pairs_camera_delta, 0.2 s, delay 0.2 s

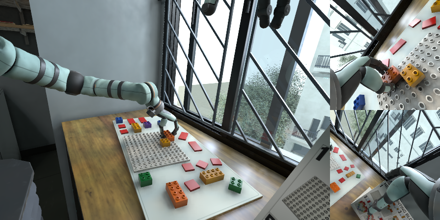R 88 -108 186, -6 94 33, 88 -11 47, 81, tips 13 -10 103, 18 89 104, 3 90 105. L 13 101 696, -6 94 34, -94 6 -34, 29, tips 13 -17 105, 21 -59 105, 6 -58 104. Camera 356, 5 -94 -33

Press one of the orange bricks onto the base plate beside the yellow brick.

R: position x=-2 y=-1 z=-1 rotation rx=+0.1 ry=+0.0 rz=-0.1 thumb thumb_x=+0 thumb_y=+0 thumb_z=+0 | L: position x=+0 y=-13 z=-5 grip=+12 thumb thumb_x=+0 thumb_y=+7 thumb_z=-1 index index_x=+0 index_y=-8 index_z=+0 middle middle_x=+0 middle_y=-8 middle_z=+0
